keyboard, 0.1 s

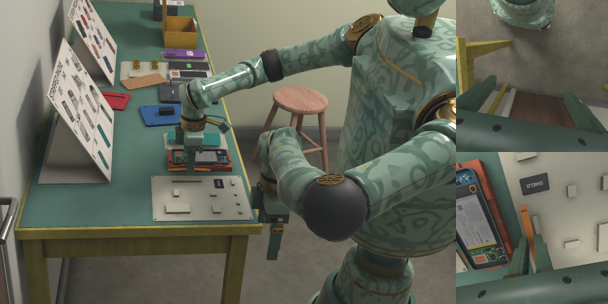R -29 816 1290, 0 100 -1, 14 -1 -99, 11. L 150 741 926, 0 100 -1, 10 -1 -99, 110. Base. Camera 859, 5 51 86, 100 -9 0

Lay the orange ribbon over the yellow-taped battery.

R> d8 r2 w19 x1
